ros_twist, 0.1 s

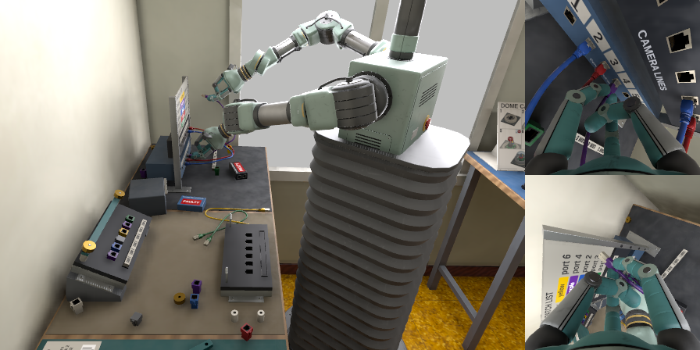R 726 -15 271, 66 48 -58, -52 -27 -81, 16, tips 0 28 100, 8 5 146, -8 5 147. L 700 112 73, 62 47 -63, 52 36 78, 18, tips 0 -27 100, 8 -8 147, -9 -7 147. Base. Camera -264 996 697, 51 -72 -48, -80 -60 5

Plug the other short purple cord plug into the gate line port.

right_twist: {linear: {x: 0.000, y: 0.000, z: 0.000}, angular: {x: 0.00, y: 0.00, z: 0.00}}
right_gripper: {position: 0.018}
right_thumb: {thumb_x: 0.000, thumb_y: 0.000, thumb_z: 0.000}
right_index: {index_x: 0.000, index_y: 0.000, index_z: 0.000}
right_middle: {middle_x: 0.000, middle_y: 0.000, middle_z: 0.000}
left_twist: {linear: {x: 0.000, y: 0.000, z: 0.000}, angular: {x: 0.00, y: 0.00, z: 0.00}}
left_gripper: {position: 0.003}
left_thumb: {thumb_x: 0.000, thumb_y: 0.000, thumb_z: 0.000}
left_index: {index_x: 0.000, index_y: 0.000, index_z: 0.000}
left_middle: {middle_x: 0.000, middle_y: 0.000, middle_z: 0.000}
cmd_vel: {linear: {x: 0.000, y: 0.000}, angular: {z: 0.00}}
